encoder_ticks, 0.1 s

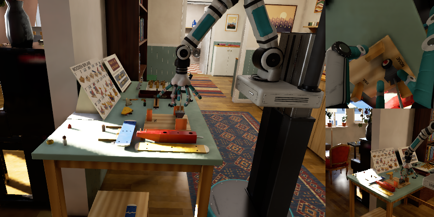R joints -1 20 125 0 35 -89, 484 7 98, 0 0 -100, 0 100 0, 80, tips 0 -48 147, 113 -37 129, 28 39 147, -26 39 147, -112 -36 129. Torso joints 709. Base. Camera 591 1127 455, -2 -94 -34, -100 0 4
2040,2271,3467,2051,2451,1032,80,0,-48,147,113,-37,129,28,39,147,-26,39,147,-112,-36,129,709,0,0,2048

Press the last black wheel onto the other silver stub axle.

2040,2272,3467,2051,2452,1032,80,0,-48,147,112,-37,130,28,39,146,-28,39,146,-112,-36,129,709,0,0,2048
